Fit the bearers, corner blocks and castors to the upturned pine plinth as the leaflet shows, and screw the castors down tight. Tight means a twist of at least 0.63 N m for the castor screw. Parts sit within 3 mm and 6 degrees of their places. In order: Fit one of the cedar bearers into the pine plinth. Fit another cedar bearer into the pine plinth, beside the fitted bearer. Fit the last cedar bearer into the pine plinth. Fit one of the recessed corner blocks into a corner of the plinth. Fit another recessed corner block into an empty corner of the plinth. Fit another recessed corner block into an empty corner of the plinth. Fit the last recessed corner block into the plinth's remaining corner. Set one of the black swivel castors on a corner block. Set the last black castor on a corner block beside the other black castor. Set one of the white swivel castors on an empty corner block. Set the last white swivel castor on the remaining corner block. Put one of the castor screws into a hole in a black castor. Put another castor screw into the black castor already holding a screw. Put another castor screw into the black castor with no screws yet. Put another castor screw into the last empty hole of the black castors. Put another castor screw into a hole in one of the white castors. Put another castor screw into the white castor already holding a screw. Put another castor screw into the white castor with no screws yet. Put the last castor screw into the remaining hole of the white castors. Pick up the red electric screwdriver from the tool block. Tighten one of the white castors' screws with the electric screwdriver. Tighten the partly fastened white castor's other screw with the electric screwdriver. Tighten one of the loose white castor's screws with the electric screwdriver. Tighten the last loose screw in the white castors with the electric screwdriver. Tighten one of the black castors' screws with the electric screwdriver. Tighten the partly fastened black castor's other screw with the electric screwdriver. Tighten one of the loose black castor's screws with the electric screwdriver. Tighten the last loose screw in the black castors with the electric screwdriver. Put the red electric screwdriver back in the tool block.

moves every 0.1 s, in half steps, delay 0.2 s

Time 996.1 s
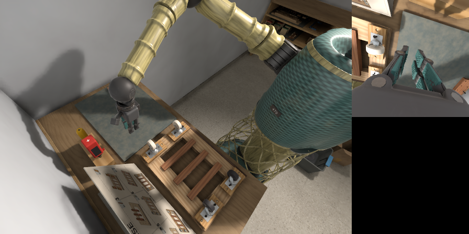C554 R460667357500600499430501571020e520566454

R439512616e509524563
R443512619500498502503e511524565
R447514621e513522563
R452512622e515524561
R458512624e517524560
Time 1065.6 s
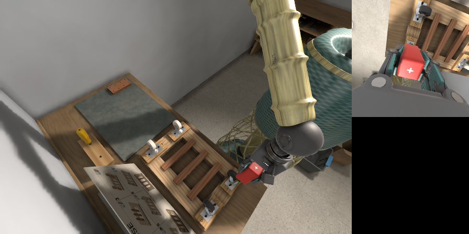C554 R576640294499600498430501572043e554520396

hold
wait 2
R502502502
R504506504
hold
hold
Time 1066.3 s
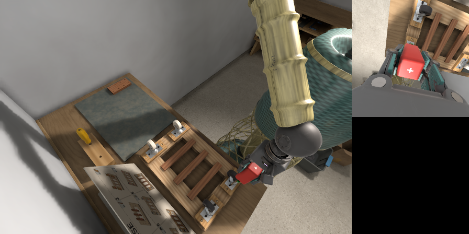C554 R576641295499600498430501572043e554520396

R500498500
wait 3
R500500500
R500506500
R500512500
R500512500
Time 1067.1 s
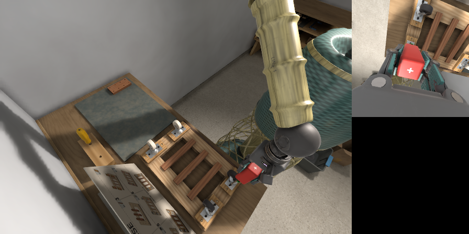C554 R576642295499600497430501572043e554520395

R500514500
hold
hold
hold
hold
hold
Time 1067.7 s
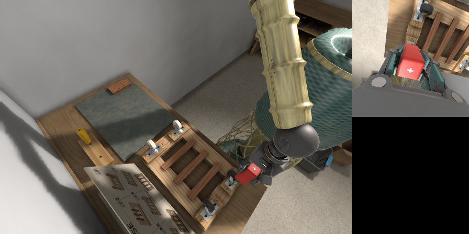C554 R576643295499600497430501571043e554520395

hold
R500512500
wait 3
R500514500
hold
hold
R500514500500498500500
R500514500500494500500
R500512502502492500500
hold
R500512502502504498500
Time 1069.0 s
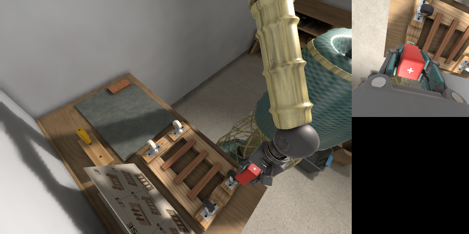C554 R576643295498600497428501569042e554521395

R500514502502512498500
R500514502502512498500
hold
R500512502500506500500
hold
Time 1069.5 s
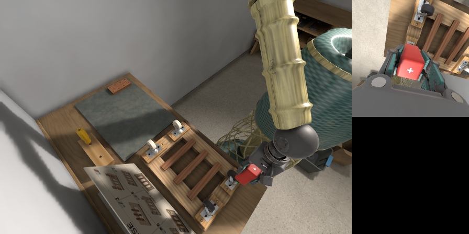C554 R576643295499600498429501570042e554520395

R500512502
R500514502
hold
hold
hold
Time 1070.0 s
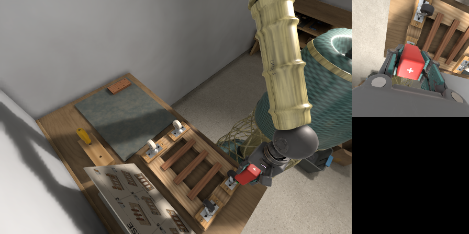C554 R576643295499600498429501570042e554520394

hold
hold
hold
hold
R500510500
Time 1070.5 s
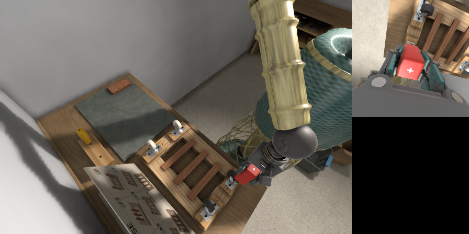C554 R576644295498600497429501570042e554520394

R500512500
hold
R502512502
R500512502
R500512502
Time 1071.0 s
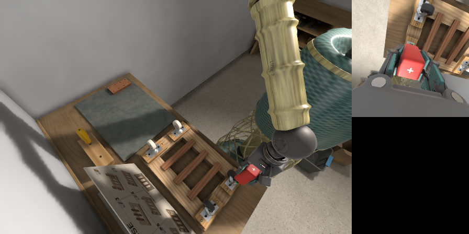C554 R576644295498600497429501570042e554520394

R500512500
R500512500
hold
R502512502
hold
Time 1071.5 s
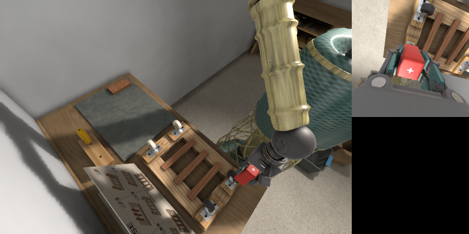C554 R576645295499600497429501570042e554521394

R500512500
R500512500
hold
R500512502
R500512502
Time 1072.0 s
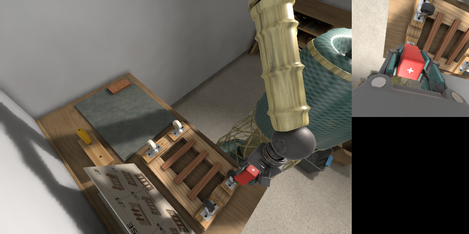C554 R576645295498600497429501570042e554521393

hold
R500512500
R500512500
R500514500
hold
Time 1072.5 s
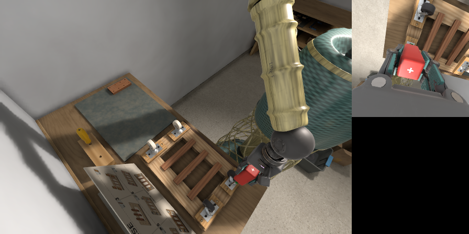C554 R576646295498600497428501570043e554521393

hold
hold
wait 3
R502512500
hold
hold
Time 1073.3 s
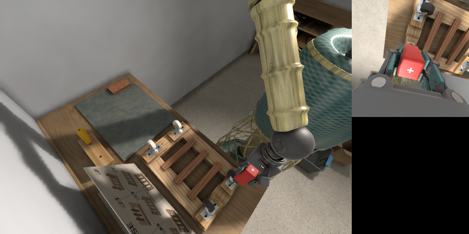C554 R576646295498600497429501571043e554521393

hold
R500506500
R500500500502504498500
R500498500502498498500
R500496502500490500500
R502494502500490500500
R502490500
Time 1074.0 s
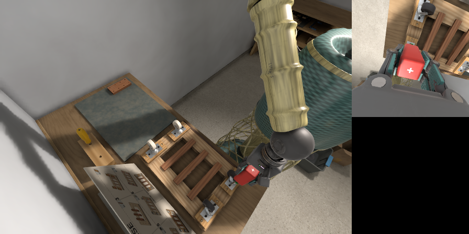C554 R576646295499600497428501569043e553521394

hold
hold
hold
R500488500
R498476498
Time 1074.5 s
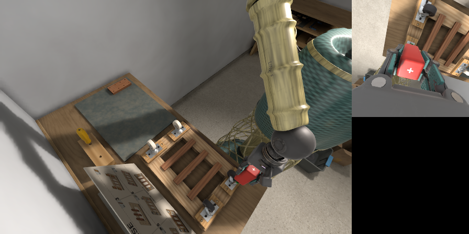C554 R576645295499600497425501566042e553521394

R489462489500502500500e499498510
R475458475e494504505
R452470453500506500500e490516485
R436486437500508500500e486526465
R432498433500508500500e485532457
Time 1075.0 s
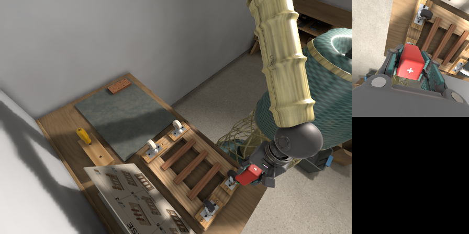C554 R572637291499600498426501567042e552522395

R437502439500506502500e487528459
R455504455498504502500e492522467
R471506471498504502500e496514478
R488510487
R496512496
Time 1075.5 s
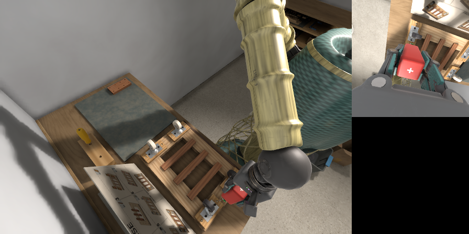C554 R557637276499600498430501572042e549529386

R500512500
R502508502
R502504500
hold
R500500500
